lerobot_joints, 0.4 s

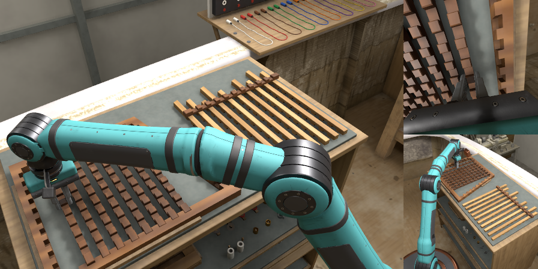R joints -58 27 68 0 85 44, 517 731 43, 0 0 -100, -25 97 0, 17. Camera -142 564 788, 70 -22 -67, -32 -95 -2
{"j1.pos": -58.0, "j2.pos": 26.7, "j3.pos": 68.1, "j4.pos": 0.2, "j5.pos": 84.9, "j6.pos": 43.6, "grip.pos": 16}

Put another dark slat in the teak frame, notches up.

{"j1.pos": -58.0, "j2.pos": 26.8, "j3.pos": 69.7, "j4.pos": 0.2, "j5.pos": 83.3, "j6.pos": 43.7, "grip.pos": 0}
